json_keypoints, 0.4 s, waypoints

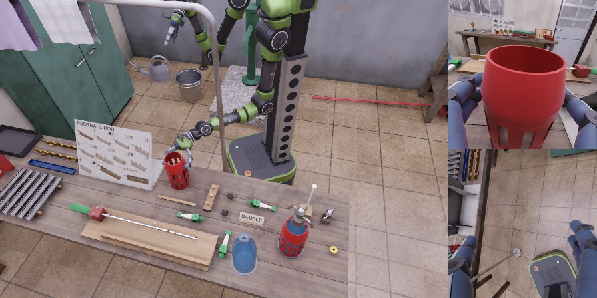R 495 -250 382, 51 14 -85, -32 -89 -34, 126, tips 0 -75 146, 12 74 147, -12 74 147. L 625 434 138, 53 83 -18, 84 -54 0, 96, tips 0 57 145, 12 -56 146, -12 -56 146. Base. Camera 581 1313 1217, -14 -63 -76, -96 28 -5
{"right": {"points": [433.6, -267.6, 483.7, 517.9, -185.6, 406.8, 471.7, -314.9, 357.0], "thumb": [0.0, -74.9, 145.6], "index": [11.5, 73.6, 146.7], "middle": [-11.5, 73.6, 146.7]}, "left": {"points": [561.0, 334.7, 160.0, 673.3, 403.1, 138.7, 575.9, 465.3, 138.3], "thumb": [0.0, 56.9, 145.4], "index": [11.5, -55.7, 146.3], "middle": [-11.5, -55.8, 146.3]}, "base": [0.0, 0.0, 0.000]}

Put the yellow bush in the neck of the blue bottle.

{"right": {"points": [433.5, -267.6, 483.8, 517.8, -185.6, 406.9, 471.5, -314.9, 357.1]}, "left": {"points": [560.0, 333.3, 183.2, 665.8, 405.6, 161.9, 582.3, 459.4, 161.6], "thumb": [0.0, 18.8, 141.2], "index": [11.5, -24.7, 145.3], "middle": [-11.5, -24.8, 145.3]}, "base": [-0.2, 0.0, 0.000]}
